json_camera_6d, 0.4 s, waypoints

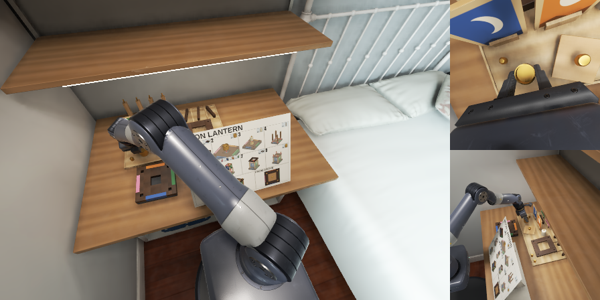R -385 -3 871, -10 31 95, 96 -22 17, 40. Base. Camera 735, 0 -60 -80
{"arm": {"position": [-0.385, -0.003, 0.871], "rotation": [-0.261, -0.926, 0.271, 0.960, -0.220, 0.173], "gripper": 0.040}, "base": [0.000, 0.000, 0.000]}

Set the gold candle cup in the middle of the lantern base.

{"arm": {"position": [-0.383, -0.003, 0.871], "rotation": [-0.263, -0.925, 0.274, 0.960, -0.222, 0.172], "gripper": 0.030}, "base": [0.000, 0.000, -0.001]}
